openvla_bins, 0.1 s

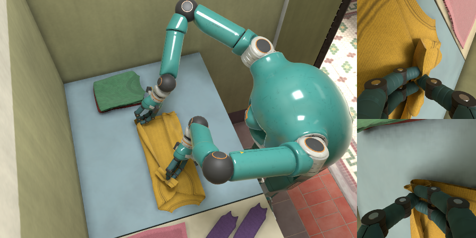R -163 3 1558, -50 61 62, 80 6 60, 0, tips 0 -5 146, 12 5 147, -12 5 147. L -32 220 1401, -45 84 31, -49 6 -87, 0, tips 0 9 145, 12 -3 146, -12 -3 146. Base. Camera 1340, -2 -55 -84

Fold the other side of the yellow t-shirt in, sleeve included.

129 127 128 128 128 128 0 128 124 131 128 133 130 128 132 130 129 127 129 128 128 128 1 128 132 131 128 123 130 128 123 130 128 128 128
